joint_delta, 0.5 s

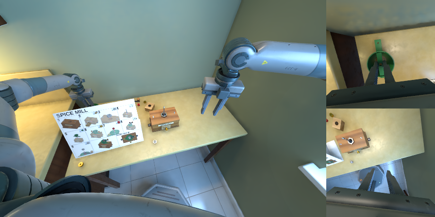R joints 102 37 -92 123 -79 89 -95, 489 -138 321, 0 0 -100, 0 -100 0, 44. L joints 83 64 -110 63 -81 66 -157, 594 661 73, -1 0 -100, 43 -91 0, 18. Torso joints 808. Base. Camera 134 17 711, 65 11 -75, 17 -99 0

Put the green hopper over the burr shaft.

R498500499501497499501500 L577450484611470545856483 T502 B500500500
